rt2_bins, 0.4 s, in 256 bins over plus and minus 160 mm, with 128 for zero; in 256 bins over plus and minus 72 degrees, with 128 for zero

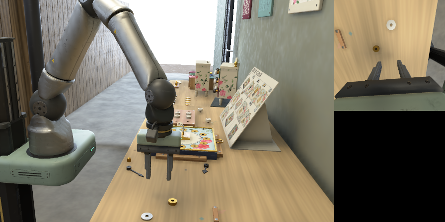R 438 -204 62, 0 1 -100, -100 0 0, 44. Base. Camera 519 -937 453, -8 96 -28, 100 9 3

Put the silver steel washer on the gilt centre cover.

0 118 58 113 127 128 128 152 128 128 128
